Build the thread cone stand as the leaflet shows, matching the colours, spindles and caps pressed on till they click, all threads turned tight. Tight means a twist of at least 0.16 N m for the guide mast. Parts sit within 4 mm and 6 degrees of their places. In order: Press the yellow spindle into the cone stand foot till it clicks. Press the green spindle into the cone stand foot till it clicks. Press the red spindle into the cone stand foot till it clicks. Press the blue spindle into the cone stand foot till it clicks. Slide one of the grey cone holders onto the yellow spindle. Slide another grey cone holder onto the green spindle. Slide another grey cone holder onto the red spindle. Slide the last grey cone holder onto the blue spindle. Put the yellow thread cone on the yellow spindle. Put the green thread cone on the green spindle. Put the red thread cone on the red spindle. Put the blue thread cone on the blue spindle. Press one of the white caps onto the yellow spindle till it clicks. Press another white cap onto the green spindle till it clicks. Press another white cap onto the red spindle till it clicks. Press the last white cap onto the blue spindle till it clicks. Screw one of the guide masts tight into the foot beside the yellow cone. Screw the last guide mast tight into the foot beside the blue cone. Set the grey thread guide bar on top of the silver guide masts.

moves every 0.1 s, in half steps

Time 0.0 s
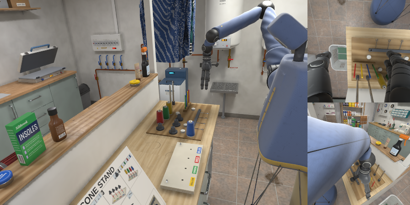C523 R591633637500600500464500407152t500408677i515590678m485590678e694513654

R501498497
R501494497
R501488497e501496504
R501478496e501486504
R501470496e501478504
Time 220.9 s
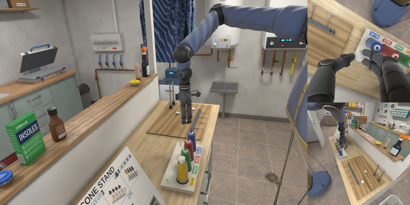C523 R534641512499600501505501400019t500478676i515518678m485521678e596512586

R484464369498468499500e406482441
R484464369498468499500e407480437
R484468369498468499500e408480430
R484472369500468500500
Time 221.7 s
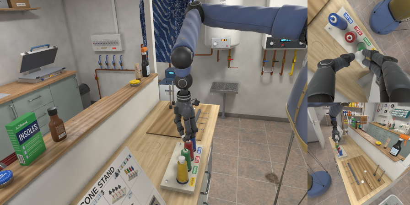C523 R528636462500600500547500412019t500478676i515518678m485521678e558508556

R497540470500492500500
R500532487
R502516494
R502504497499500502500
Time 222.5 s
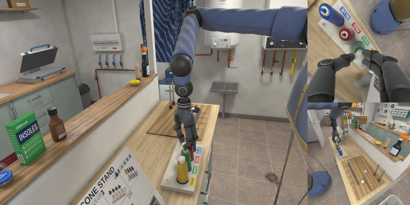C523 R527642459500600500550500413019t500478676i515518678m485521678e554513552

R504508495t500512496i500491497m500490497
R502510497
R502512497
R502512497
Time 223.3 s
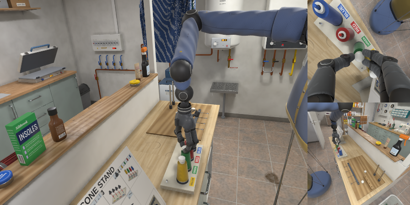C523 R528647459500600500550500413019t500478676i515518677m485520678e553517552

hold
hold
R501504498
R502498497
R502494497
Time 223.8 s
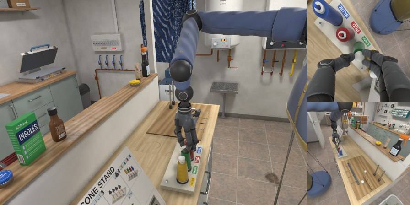C523 R527647459500600500550500413019t500478676i515518677m485520678e554517552

R502490497
hold
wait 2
Rt500506498i500496499m500495499
Rt500501500i500501500m500501500
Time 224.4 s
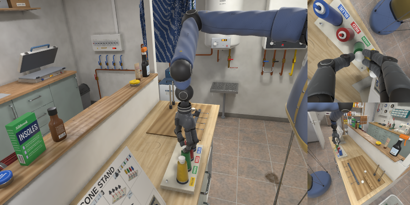C523 R528647459500600500549500413019t500478676i515519678m485521678e554517552

Rt500499500i500502500m500502500
Rt500498500i500503500m500503500
Rt500497500i500504500m500503500
Rt500492500i500509500m500507500
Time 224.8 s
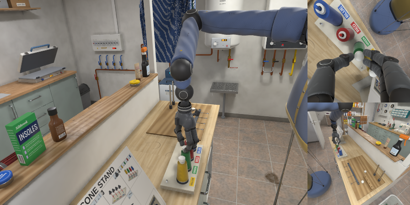C523 R528646459500600500549500413025t500475677i515522678m485524678e554516552

Rt500492500i500509500m500508500
Ri500507500
Ri500504500
hold
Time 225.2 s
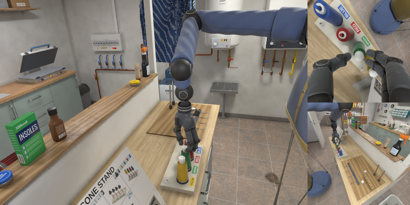C523 R528646459500600500549500413041t500467677i515531678m485531678e554517552

R501490498
R501480498e504484501
R500466503e512472511
R502452514e523466523
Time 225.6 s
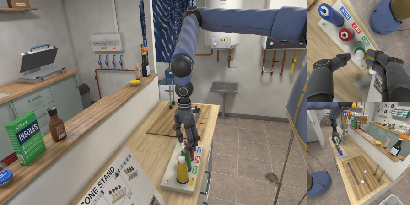C523 R528641460500600500550500413042t500467677i515531678m485531678e554513552

R503448535e538464536
R504456558
R504474584
R505492609
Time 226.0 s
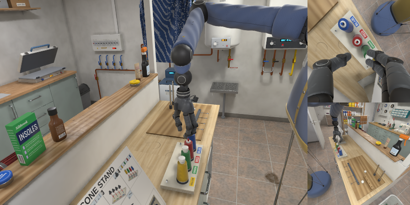C523 R528634474499600500550500413042t500467677i515531678m485532678e565507562

R507508623e591504579
R506518625e593508576
R504524624e592514570
R504526624e592520565
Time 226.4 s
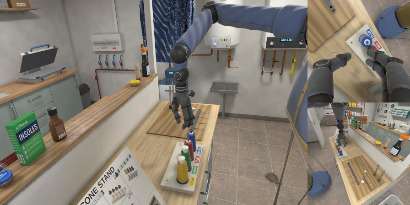C523 R529638501500600499550499413042t500467677i515531678m485532678e584508578

R506526625e589520558
R506528625e585520550
R507530626e581520542
R506528625e577518538
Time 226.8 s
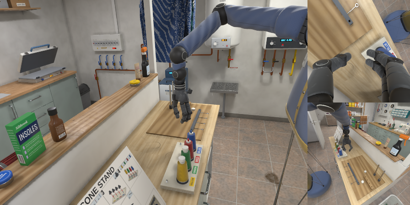C523 R530645528500600499550499413042t500467677i515531678m485532678e602512589

R506526625e569518532
R506526625e567516528
R507530623e560522523
R505526622e562544524
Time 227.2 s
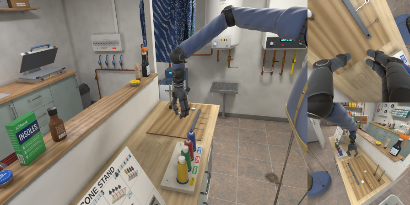C523 R531651552500600499550499413042t500467677i515531678m485532678e616515595

R504524624
R508530624
R506530625
R504528624
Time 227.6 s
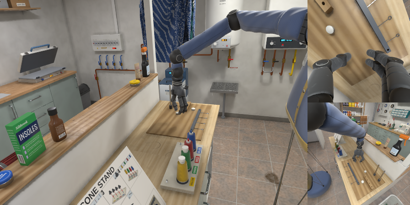C523 R532658583500600499550499413042t500467677i515531678m485532678e626522599

R505528622e510516503
R506530620e502512501
R505532609
R503534588
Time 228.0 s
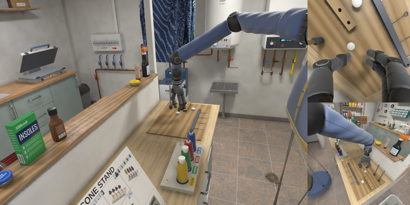C523 R533664605500600499550499413042t500467677i515531678m485532678e627525599

R502530560
R501524531
R502514511
hold
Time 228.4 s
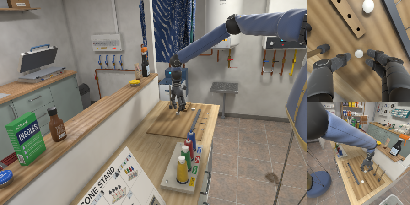C523 R533671614500600500549500413042t500467677i515531678m485532678e626528599

hold
hold
hold
R498508499t500505500i500495500m500494500
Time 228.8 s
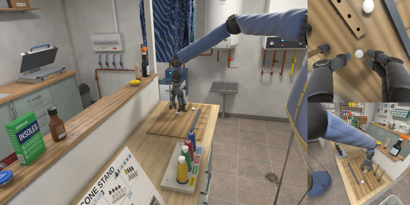C523 R533670614500600500549500413042t500467677i515531678m485532678e626528599

R496520499
R497524498t500505500i500495500m500494500
R498522496t500505500i500495500m500494500
R502518497t500505500i500495500m500494500
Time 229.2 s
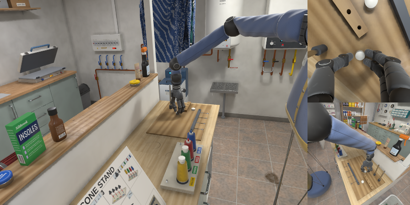C523 R532676614500600500549500413028t500474677i515525678m485524678e623531598

R502510497t500505500i500495500m500494500
Rt500505500i500495500m500494500
Rt500501500i500495500m500494500
Rt500503499i500498499m500497499
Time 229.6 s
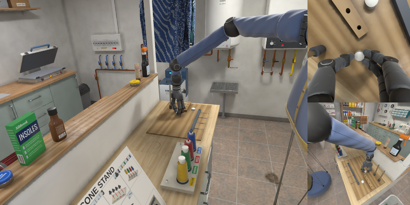C523 R532677614500600500549500413021t500476677i515521679m485519679e623532598

Rt500508497i500496498m500495497
Rt500513495i500493497m500492496
Rt500513495i500492497
Rm500491497
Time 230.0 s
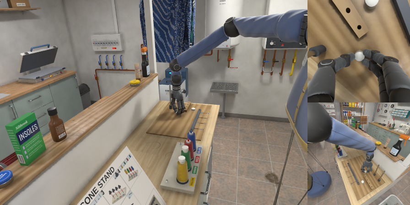C523 R532678614500600500549500413019t500478676i515520678m485519678e623532598

hold
R501494498
R500490497
R501480496
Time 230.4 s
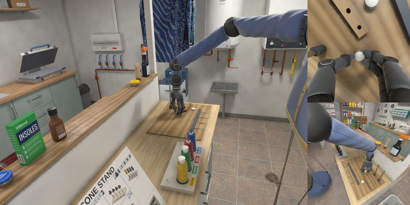C523 R532677614500600500549500413019t500478676i515520678m485519678e623532598

R500466490e497486500
R500452470
R501444443
R504442412
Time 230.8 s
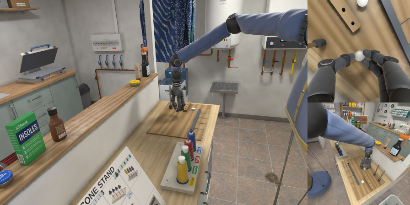C523 R532667606499600500549501413019t500478676i515520678m485519678e626527599

R505444388
R501450373e494478498
R502458368
R501460367
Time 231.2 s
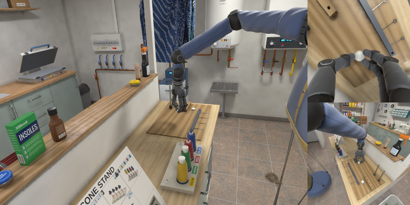C523 R532657581499600501549501413019t500478676i515520678m485519678e628522599

R503464367
R502462366e461486488
R503464367
R502462366
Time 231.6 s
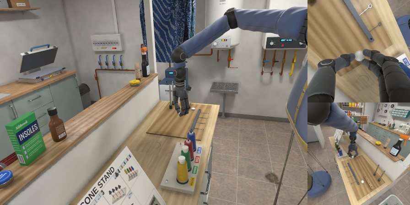C523 R533650553499600501549501413019t500478676i515520678m485519678e621519597

R502464366e446492482
R502462366e434484475
R502464366e432484474
R502464366e425488466
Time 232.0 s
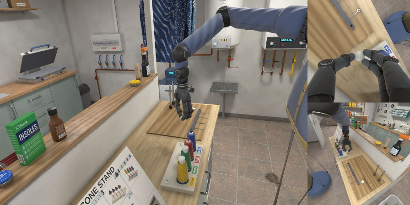C523 R533643525499600501549501413019t500478676i515520678m485519678e608515592

R503464367e422490461
R503462367e418486455
R500466367e413486449
R501476370e413494446
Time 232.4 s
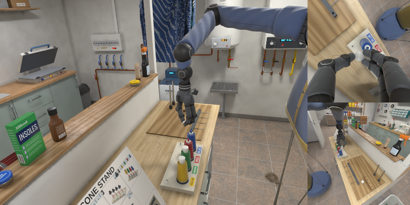C523 R533637501499600501549501413019t500478676i515520678m485519678e589512582

R502486378e417500444
R502504401e432512454
R504520428e451522465
R504528458
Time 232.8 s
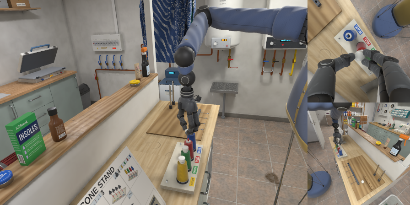C523 R533638479500600501549501413019t500478676i515520678m485519678e573513571

R503528480
R502516494
hold
hold
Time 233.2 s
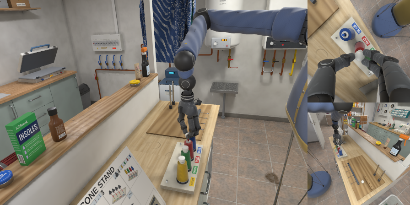C523 R534642478500600500549500413019t500478676i515520678m485519678e571516569

hold
R498502493
R496506492t500512496i500491497m500490497
R498508493
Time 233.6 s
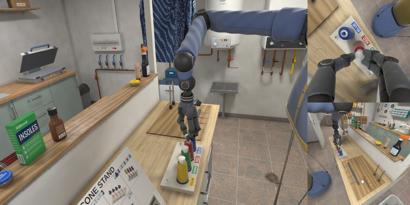C523 R533643478500600500549500413019t500478676i515520678m485519678e570517569

R501508496
R502510497
R502512497
R502514497
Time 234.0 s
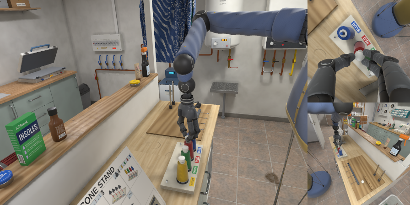C523 R533645478500600500549500413019t500478676i515520677m485519678e570519569

R502516497
R502516497
R500512497
R500510497
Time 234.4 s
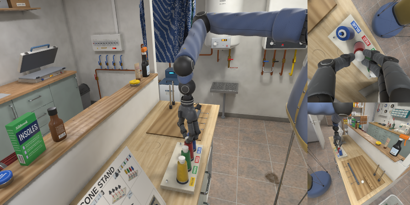C523 R533647478500600500549500413018t500479676i515520677m485518678e569521569

hold
R500504497
R500500497
R501494496
R501490496
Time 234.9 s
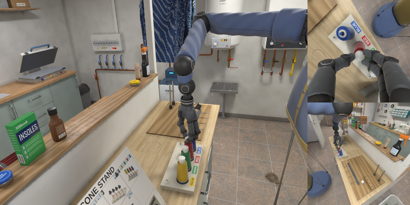C523 R533647478500600500549500413019t500479676i515521677m485519678e570521569

hold
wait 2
Rt500506498i500495499m500495498
Rt500501500i500500501m500501500
Rt500499500i500502500m500502500
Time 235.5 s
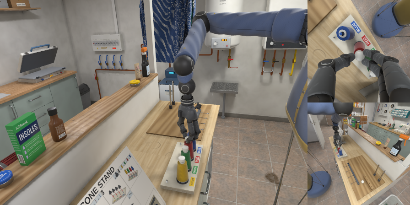C523 R533646478500600500549500413019t500478676i515521678m485519678e569520569

Rt500497500i500503500m500503500
Rt500496500i500503499m500503500
Rt500492500i500508500m500509500
Rt500492500m500510500
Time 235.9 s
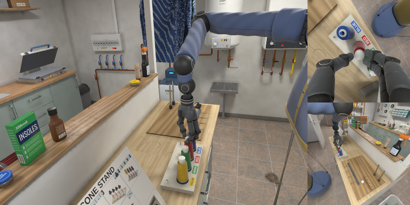C523 R533646477500600500549500413029t500473677i515526678m485524679e569520569

hold
hold
hold
R501490498e505488504
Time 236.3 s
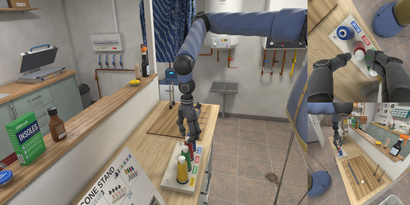C523 R533646477500600500549500413041t500468677i515531678m485532679e570520569

R501480498e506480505
R504466505e516476512
R507454520500504500500e533476525
R511456546500508500500e554476541
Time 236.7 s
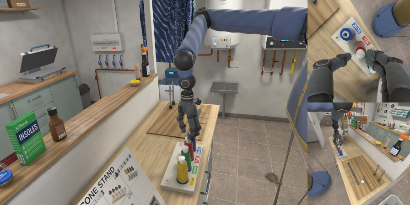C523 R533640480499600500549500413042t500467677i515531678m485532679e572515571

R517470573501512498500
R522488600501516498500
R526506618500520500500
R529520627500522500500e621514572
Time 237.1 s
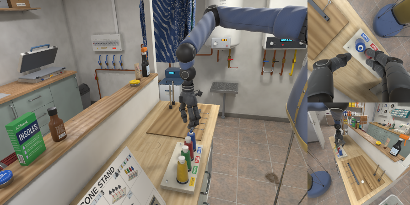C523 R537637500500600500539500408042t500467677i515531678m485532679e591514584

R529528627500522500500
R527530626503522500500
R530532626503522500500e607522544
R527530626502522501500
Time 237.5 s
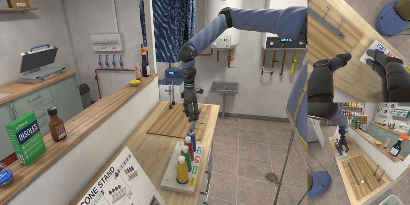C523 R543643524500600500525499403042t500467677i515531678m485532679e615518595

R527530626502522501500
R529532627503522500500
R529530627503522500500e588518519
R529532627502522501500e583514516
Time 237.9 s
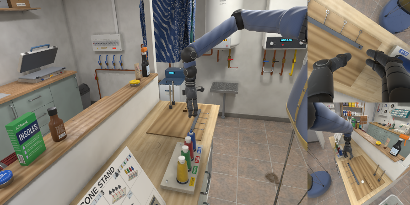C523 R549651555500600499507499400042t500467677i515531678m485532679e635522601

R527530626502522501500e572516512
R527528626503522500500e558514509
R530532626503522500500e551516506
R529534627502520501500e545516504
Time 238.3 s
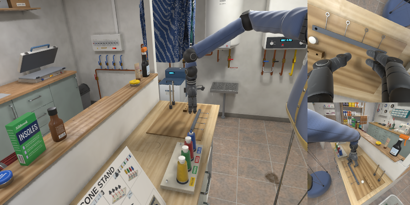C523 R555658582501600499491499400042t500467677i515531678m485532679e649525603

R529532627503520502500
R527528626504522501500
R527528623503522500500
R523526615502520501500e502510501
